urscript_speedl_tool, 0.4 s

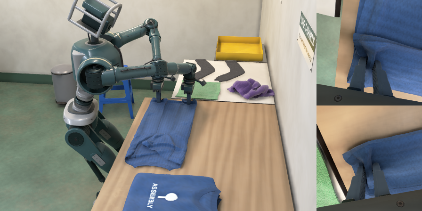R 153 1019 2027, -1 100 1, -20 1 -98, 14. L -20 1019 2059, 0 100 -1, -18 -1 -98, 14. Base. Camera 1836, -1 46 89, 100 2 0

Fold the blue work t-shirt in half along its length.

speedl(in_tool([-0.001, -0.002, -0.012, 0.00, 0.01, 0.00]), a=5) # right
rq_move(238) # right
speedl(in_tool([0.000, 0.000, -0.012, 0.00, 0.01, 0.00]), a=5) # left
rq_move(237) # left
set_base([0.000, 0.000, 0.000])
